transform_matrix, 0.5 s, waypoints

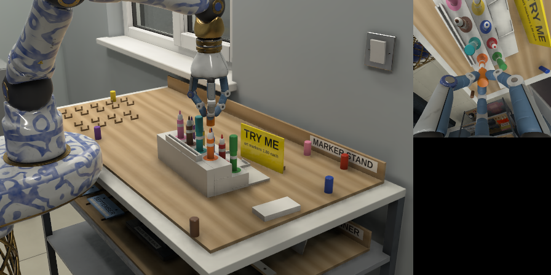R 413 -240 204, 0 0 -100, 50 -87 0, 13, tips 0 -13 146, 14 7 146, -13 7 146. Base. Camera -270 -1221 612, 53 77 -37, 82 -57 -2
matrix: 0.866 0.499 -0.004 0.413 0.499 -0.866 -0.001 -0.240 -0.004 -0.001 -1.000 0.204; gripper: 0.013; thumb: 0.000 -0.013 0.146; index: 0.014 0.007 0.146; middle: -0.013 0.007 0.146
base: 0.000 0.000 0.000

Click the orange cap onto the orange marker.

matrix: 0.867 0.499 -0.006 0.410 0.499 -0.867 0.000 -0.240 -0.005 -0.003 -1.000 0.194; gripper: 0.000; thumb: 0.000 0.005 0.136; index: -0.009 -0.006 0.130; middle: 0.011 -0.004 0.131
